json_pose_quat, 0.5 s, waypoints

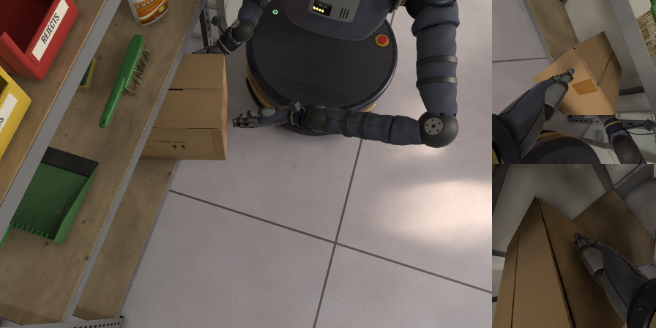R 287 -367 303, 97 -7 -24, -18 -87 -47, 28, tips 55 104 74, 27 141 100, 4 153 102, -18 144 98, -40 123 85. L 315 -149 363, -64 -74 -20, -73 51 46, 28, tips 55 -104 74, 27 -140 101, 4 -153 102, -17 -145 98, -40 -123 85. Camera 908 13 1542, -30 -10 -95, -31 95 0
{"right": {"position": [0.287, -0.367, 0.303], "rotation": [0.131, -0.757, 0.223, -0.600], "gripper": 0.028, "thumb": [0.055, 0.104, 0.074], "index": [0.027, 0.141, 0.100], "middle": [0.004, 0.153, 0.102], "ring": [-0.018, 0.144, 0.098], "little": [-0.040, 0.123, 0.085]}, "left": {"position": [0.315, -0.149, 0.363], "rotation": [0.623, 0.482, -0.605, 0.115], "gripper": 0.028, "thumb": [0.055, -0.104, 0.074], "index": [0.027, -0.140, 0.101], "middle": [0.004, -0.153, 0.102], "ring": [-0.017, -0.145, 0.098], "little": [-0.040, -0.123, 0.085]}}

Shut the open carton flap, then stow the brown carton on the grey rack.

{"right": {"gripper": 0.029, "index": [0.026, 0.144, 0.096]}, "left": {"position": [0.277, -0.170, 0.354], "rotation": [0.596, 0.513, -0.604, 0.129], "thumb": [0.056, -0.104, 0.074], "index": [0.027, -0.143, 0.097], "middle": [0.004, -0.154, 0.102], "little": [-0.039, -0.123, 0.086]}}
